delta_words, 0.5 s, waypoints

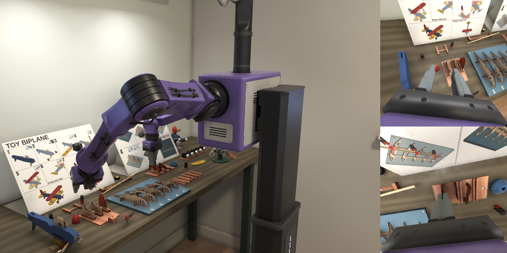R -184 570 1656, 0 100 0, 56 0 83, 2. L -365 471 1115, -36 71 61, 86 0 51, 40. Base. Camera 628, 0 22 97, 100 -1 0

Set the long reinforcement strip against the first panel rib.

R left 2 up 65 near 22 ccw 25 close 2 L right 0
